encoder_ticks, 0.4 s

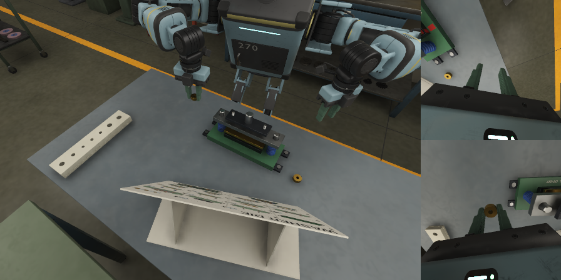R joints 136 31 -97 95 -75 91 -118, 522 -135 134, 0 0 -100, -2 100 0, 26. L joints 137 64 -94 115 -78 97 -86, 446 319 131, 0 0 -100, -67 74 0, 37. Torso joints 376. Base. Camera 1053 163 650, -56 -25 -79, -39 92 -2
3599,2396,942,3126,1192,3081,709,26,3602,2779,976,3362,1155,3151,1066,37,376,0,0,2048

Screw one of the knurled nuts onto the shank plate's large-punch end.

3589,2220,992,2963,1198,3117,513,0,3602,2780,976,3362,1155,3151,1066,37,376,0,0,2048
